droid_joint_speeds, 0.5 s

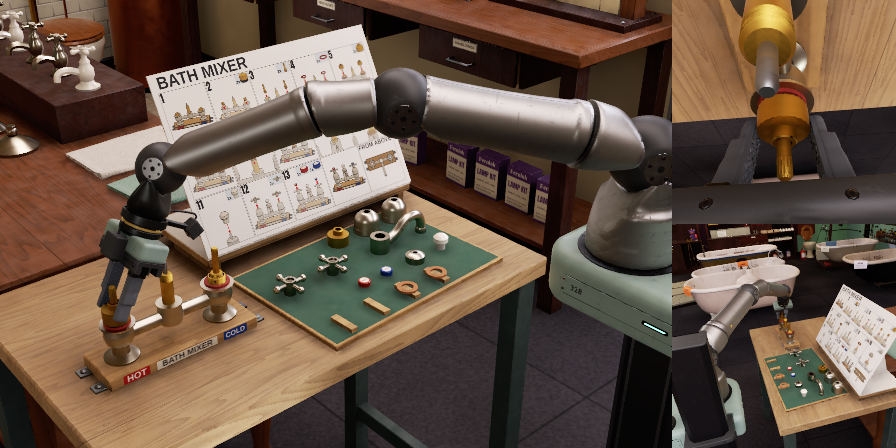R joints 35 70 -8 42 32 49 -54, 714 -438 934, 47 0 -88, -1 100 0, 40. Torso joints 583. Base. Camera 1186 677 1680, -56 -69 -47, -77 64 -1

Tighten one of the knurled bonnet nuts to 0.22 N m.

[-0.63, 0.07, -0.99, 0.15, -0.07, -0.18, 2.31, 0.69, 0.000, 0.000, 0.000, 0.000]
